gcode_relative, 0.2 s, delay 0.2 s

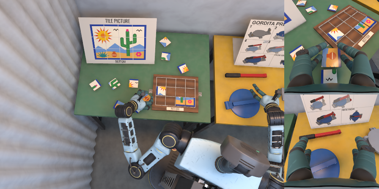R 548 -120 138, 79 21 -57, 26 -96 0, 112, tips 19 -66 131, 19 66 131, -19 66 131, -19 -66 131. L 237 439 75, 71 -24 -66, -33 -95 0, 24, tips 19 21 130, 19 -19 129, -19 -33 131, -19 33 131. Base. Camera -108 297 1368, 26 13 -96, 46 -89 0

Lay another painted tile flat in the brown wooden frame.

T2 G91 G1 X16.3 Y-33.5 Z-3.9 A0.1 B0.0 C-12.0 S23.8
